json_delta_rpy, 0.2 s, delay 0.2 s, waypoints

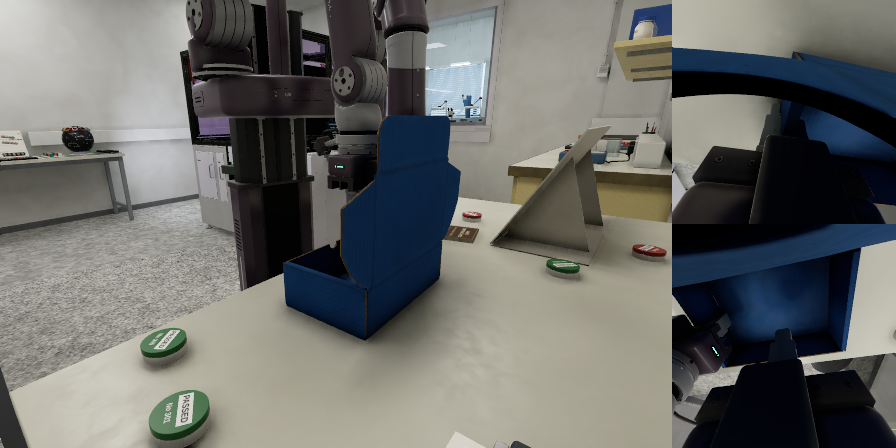R 398 -118 115, 0 0 -100, 25 -97 0, 0. L 373 16 19, -1 1 -100, 25 -97 -1, 13. Base. Camera 809 -464 283, -77 57 -28, 59 80 -2

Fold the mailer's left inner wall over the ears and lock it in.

{"right": {"position": {"x": 0.5, "y": 0.0, "z": -0.1}, "rotation": {"roll": 0.0, "pitch": 0.1, "yaw": 0.0}}, "left": {"position": {"x": 1.6, "y": 0.8, "z": 25.0}, "rotation": {"roll": -0.4, "pitch": 0.3, "yaw": -0.1}, "grip": 0.28}, "base": {"forward": -0.1, "left": -0.1, "turn_left": 0.0}}
